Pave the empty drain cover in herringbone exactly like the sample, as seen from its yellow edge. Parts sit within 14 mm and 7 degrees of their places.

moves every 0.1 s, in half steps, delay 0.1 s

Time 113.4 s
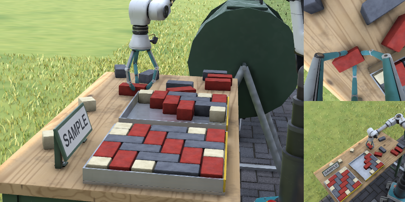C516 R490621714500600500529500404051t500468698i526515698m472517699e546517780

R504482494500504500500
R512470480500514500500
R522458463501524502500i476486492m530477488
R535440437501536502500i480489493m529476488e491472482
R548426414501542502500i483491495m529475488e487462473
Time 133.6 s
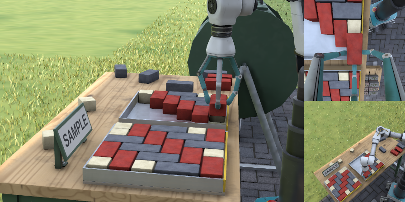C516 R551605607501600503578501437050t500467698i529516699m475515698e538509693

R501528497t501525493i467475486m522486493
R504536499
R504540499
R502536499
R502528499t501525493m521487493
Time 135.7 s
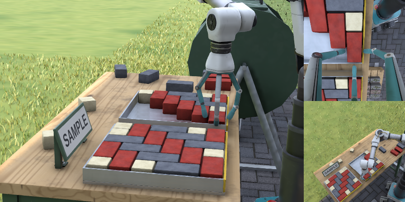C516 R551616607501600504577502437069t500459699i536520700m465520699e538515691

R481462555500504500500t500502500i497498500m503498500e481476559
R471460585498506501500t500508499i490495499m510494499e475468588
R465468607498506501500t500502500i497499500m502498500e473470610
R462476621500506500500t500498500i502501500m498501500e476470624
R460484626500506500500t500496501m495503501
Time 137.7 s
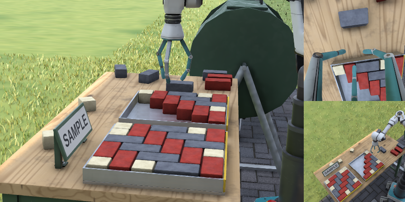C516 R518608703500600501566500425066t500460700i534520699m466520700e551507785

R460498626500506500500e565516577
R459494624501506502500e562516568
R461498625503506501500e562516564
R459498624503506501500e559514556
R459500624501506502500
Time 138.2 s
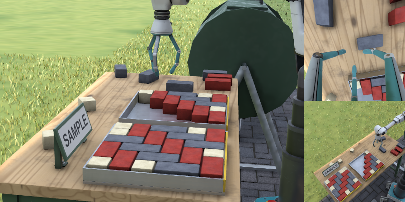C516 R509608730501600500562500422066t500460700i534520699m466520700e564510800

R459498624501506502500
R460498621500506500500
R462500616500506500500
R467506601500506500500e528510517
R475514583501506502500e519508514
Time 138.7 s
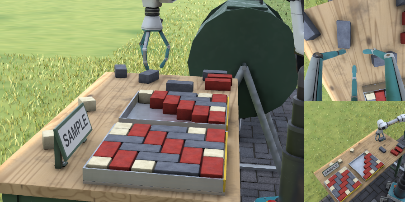C516 R500608756501600500559499419066t500460700i534520699m466520700e574514807

R482516559
R490518534501504502500
R496514517
hold
R502502499
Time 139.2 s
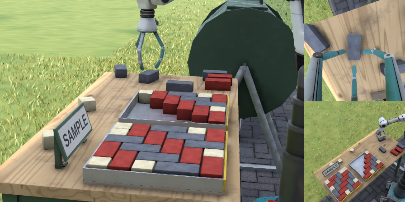C516 R496612766500600499556499417066t500460700i534520699m466520700e575515808

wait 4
R503496497
hold
hold
R503504497
R503514497
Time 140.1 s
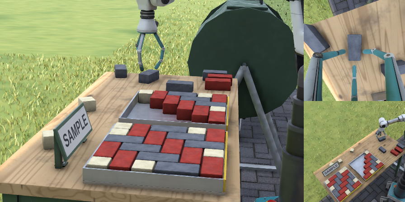C516 R496612766500600500556500417066t500460700i534520699m466520700e575515808

R503526497
R503532497
R504530499
R504524499t500503500i498499500m503499500
R504514499t500509500i493496500m508496500
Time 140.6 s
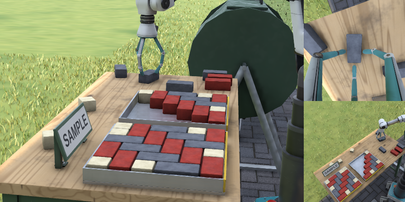C516 R496618766500600500556500417066t500460700i534520699m466520700e574517808

R504508499t500512500i490494500m511494500
Rt500502499i498498499m503498499
Rt500510497i487491496m512493496
Rt500521493i474484491m524486491
Rt500526492i468481489m529483489
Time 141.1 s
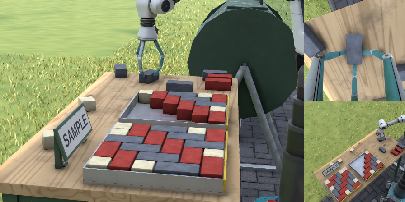C516 R496620766500600500556500417053t500466699i529517699m473516699e574517807

Ri469480489m528483490
hold
Rt500523494i471478490
R504494499
R504492499
R502490499
R501486497i471477489
R501482493500502500500
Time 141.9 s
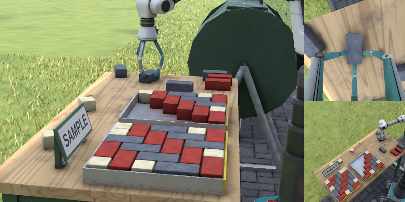C516 R497620766500600500556500417050t500468698i528518699m475515698e574517808

R506474478502508499500m526485491
R510466460502514499500
R515454429503520501500
R518442405503524501500
R523434385502526499500i470477488m524486492
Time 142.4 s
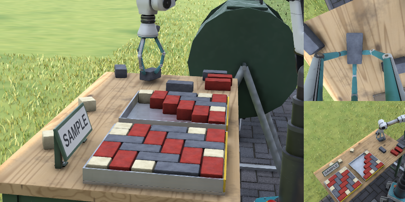C516 R498615758500600500549500413049t500468698i529517699m477514698e572515806

R524434376501528497500e457462461
R523442375501528497500e453462458
R524452376502528499500e448464450
R526466376500528500500i470476488e450472449
R526476376500528500500e447474443
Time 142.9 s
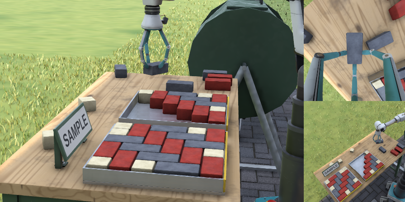C516 R502603733500600501530501405049t500468698i529517699m477514698e562508797

R524484376499528498500e445480438
R524490376499528498500e441486429
R524496376501528497500i470475488e441486422
R524496376500528500500e445490421
R526494376500526500500e446488414
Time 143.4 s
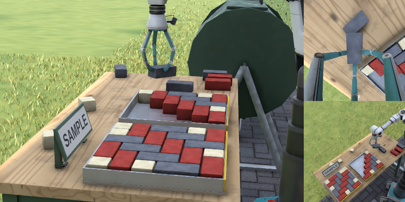C516 R507602707501600501510501401049t500468698i529517699m477514698e549504781

R526494376500526500500m522487492e450492412
R524494376499526498500e454494411
R524494376499528498500e457498407
R525496378499528498500e462496403
R527496377499528498500t501524494i469476487m521487493e466494397
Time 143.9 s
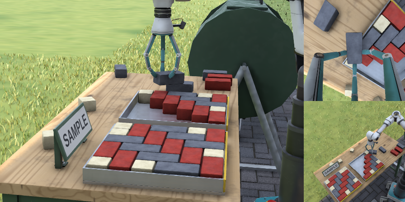C516 R512601681502600501490501400049t500468698i530516699m478514698e539502761

R524496376500528500500
R524494376500528500500
R524494376500528500500
R527494377499526498500t501525494i469475487m520487494e483508393
R526494376499526498500e490506394
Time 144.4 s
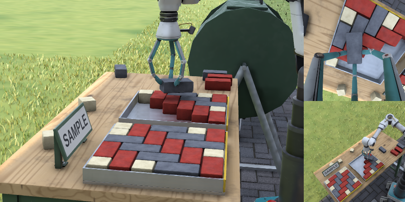C516 R516602655502600501470502405049t500467698i530516699m477514698e533502737

R525494378499526498500e494506388
R525496378500528500500e501506390
R523496379500528500500t501525493i468475486m519488494e506510390
R524496383500528500500e510512395
R523498390497526499500e514514404
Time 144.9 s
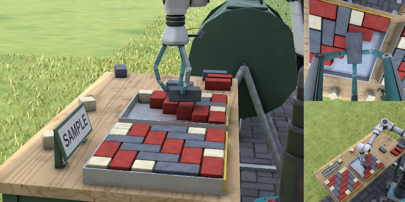C516 R521602629503600501451502413049t500467698i529516699m477514698e534503713

R519504408497524499500
R515510429497522499500
R510512455500516500500t501526493i469475486m517489494
R507508476500510500500t501526493i471473487m513491496
R504504490t501525493m513492496
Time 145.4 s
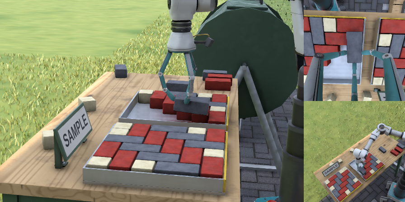C516 R524604612503600500438502422047t500467698i528517699m480512697e536506699

R503500497t501524494
Rt501524494m512492497
Rt501525493i471472486
hold
Rt501524494i472472487m511493497
